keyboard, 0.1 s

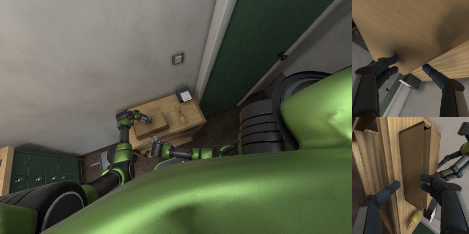R -157 915 217, -35 66 67, -30 -76 58, 42, tips 0 -30 145, 12 29 147, -12 30 147. L -219 910 382, 64 76 11, -60 41 69, 51, tips 0 34 145, 12 -35 147, -12 -33 147. Base. Camera 1027, 0 92 40, 100 0 0

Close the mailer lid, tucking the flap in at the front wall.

R> d3 r4 s6 L> f2 i1 x3 index 0 1 0
